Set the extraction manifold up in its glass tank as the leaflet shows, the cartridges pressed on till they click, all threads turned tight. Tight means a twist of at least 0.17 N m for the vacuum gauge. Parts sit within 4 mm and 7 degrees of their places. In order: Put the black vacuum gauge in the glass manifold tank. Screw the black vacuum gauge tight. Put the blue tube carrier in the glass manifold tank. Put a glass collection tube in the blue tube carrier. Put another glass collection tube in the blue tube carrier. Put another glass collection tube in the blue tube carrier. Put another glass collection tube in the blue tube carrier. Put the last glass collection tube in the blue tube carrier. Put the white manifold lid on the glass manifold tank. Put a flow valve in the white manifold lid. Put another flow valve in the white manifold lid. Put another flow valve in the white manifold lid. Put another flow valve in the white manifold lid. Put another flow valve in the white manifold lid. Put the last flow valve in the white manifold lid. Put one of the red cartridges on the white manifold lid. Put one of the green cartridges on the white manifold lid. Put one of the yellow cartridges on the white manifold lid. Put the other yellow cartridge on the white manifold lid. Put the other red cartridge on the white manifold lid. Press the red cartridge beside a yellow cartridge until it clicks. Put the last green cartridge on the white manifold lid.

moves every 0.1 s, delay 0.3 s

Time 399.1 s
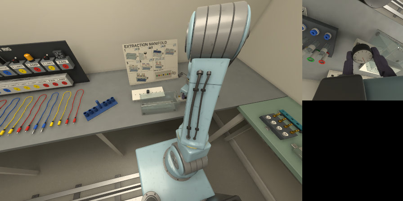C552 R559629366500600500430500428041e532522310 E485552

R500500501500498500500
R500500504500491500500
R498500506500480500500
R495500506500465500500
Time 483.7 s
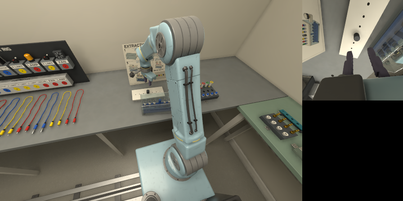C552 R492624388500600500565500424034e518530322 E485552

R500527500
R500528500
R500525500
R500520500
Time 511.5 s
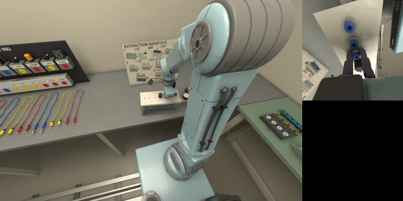C552 R522621358500600499512499401019e531518295 E485552

R500485501
R502474502
R507466502
R517472504500499500500
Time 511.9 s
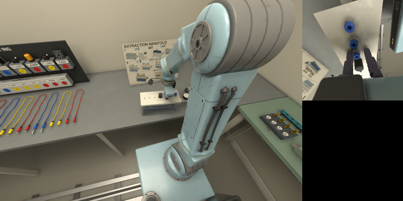C552 R522621358500600499512499401026e532518295 E485552

R527488507
R536502511500499500500
R544510512500499500500
R547513512500498500500
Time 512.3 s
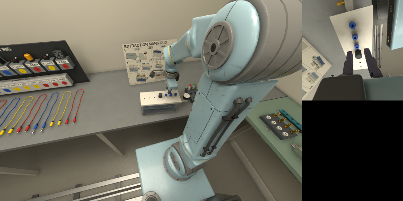C552 R526608359500600499512499401026e535516288 E485552

R548513513
R549513513500499500500
R549514513500499500500
R549514513501498499500
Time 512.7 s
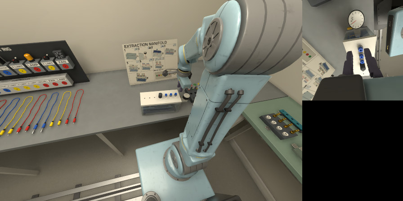C552 R544611364500600499515499401026e536517294 E485552

R549513513501498499500
R547514513
R548516513500499500500
R547519512500498500500
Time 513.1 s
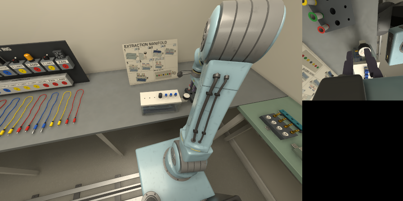C552 R566617370500600499517499401026e540521306 E485552

R545522512
R539526511e527519527
R530531508500499499500
R521532505
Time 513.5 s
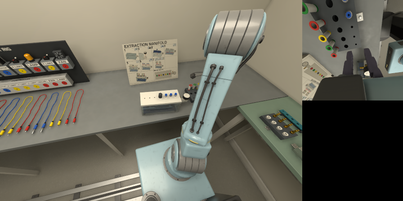C552 R587624376499600499519500402026e548527320 E485552

R508527503
R502519501
R500513500
R499508500
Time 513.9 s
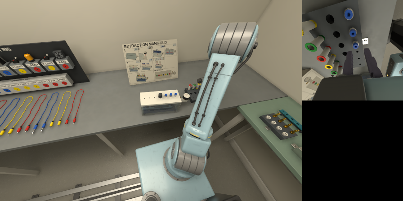C552 R601638379500600499521499402026e558535331 E485552

hold
hold
hold
R500500500
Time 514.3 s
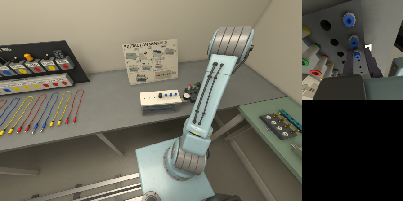C552 R601644379500600499521499402026e560538334 E485552

hold
R500500499
R500500498500500500488
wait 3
R500495500500500500494
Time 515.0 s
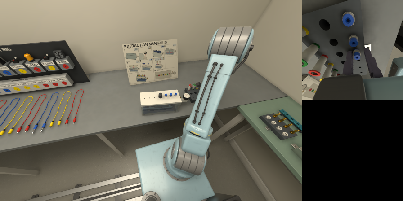C552 R601644379500600500521499402026e560538334 E485552

R500485500
R499473500
R495461499
R488456496
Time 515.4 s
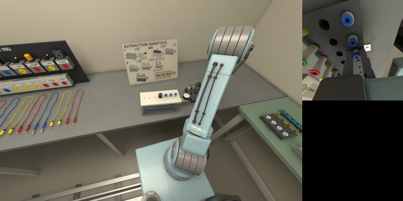C552 R601643379500600500521499402017e560537333 E485552

R478457494
R469464493500501501500
R462471491
R456477489500501500500
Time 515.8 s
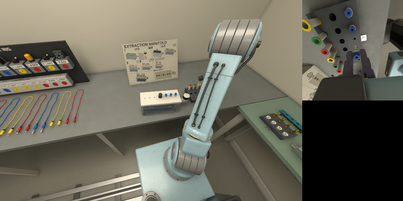C552 R599628378500600500521500402017e555531325 E485552

R453483489
R452486489499501500500
R452489489
R451490489500502501500
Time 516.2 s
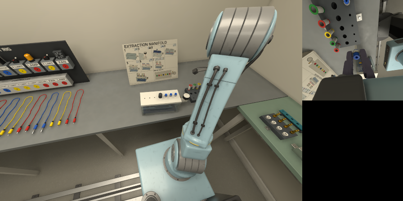C552 R583614374500600500519500402017e545523312 E485552

R451491488
R452491488500501500500
R452491489500501500500
R451490489500501500500
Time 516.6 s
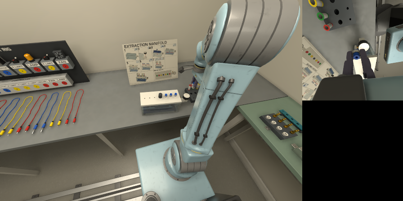C552 R561609369500600500517500401017e539519300 E485552

R451490489500501500500
R451492488
R451495488500501501500
R451501489500502501500
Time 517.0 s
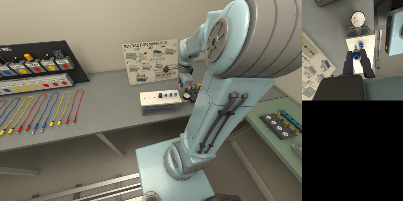C552 R539604364500600500515500401017e536517290 E485552

R454508490
R463516492499501500500
R476523494
R487523497
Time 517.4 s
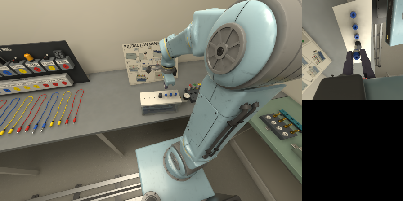C552 R517602359500600500513500401017e534516286 E485552

R495517499
R499509500
R501504500
hold
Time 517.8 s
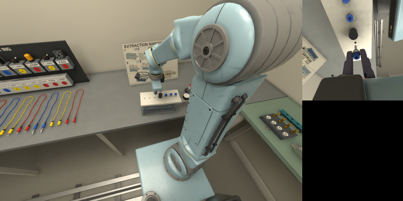C552 R505611356501600499512499401017e531517290 E485552

hold
hold
R500502500
R500505500
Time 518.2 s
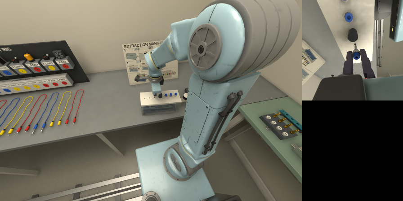C552 R505614356500600499512499401017e530517292 E485552

R500506500
R500506500
R500508500
R500511500
R500511500
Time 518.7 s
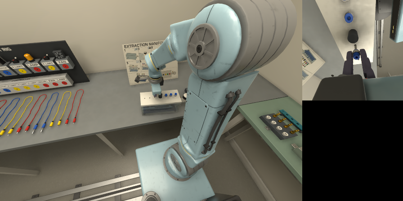C552 R505615356500600499512499401017e529517292 E485552

R500509500
R500507500
R500505500
hold
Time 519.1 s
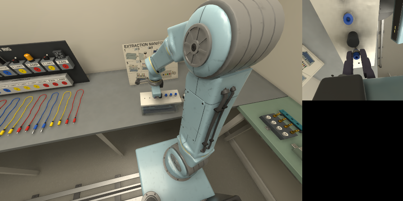C552 R505619356500600499512499401017e528518295 E485552

hold
hold
R500500500500500500510
R500500500500500500509
